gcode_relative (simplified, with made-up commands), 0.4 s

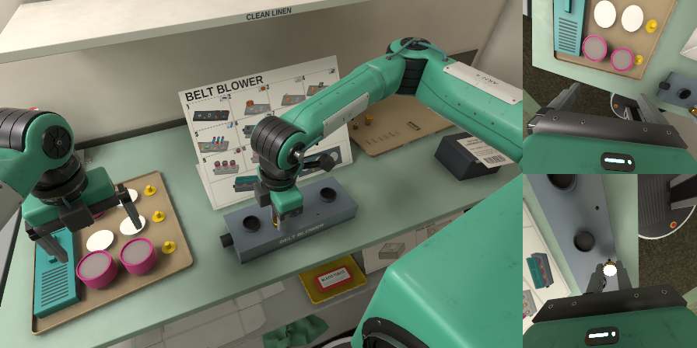R 420 76 89, -1 0 -100, -99 16 0, 23. L 491 389 187, 0 0 -100, 0 -100 0, 110. Base. Camera 96 294 610, 62 -35 -70, -52 -85 -4

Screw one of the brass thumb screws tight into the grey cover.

T1 G91 G1 X0.3 Y-2.2 Z-1.9 A0.0 B0.0 C0.0 S0.0
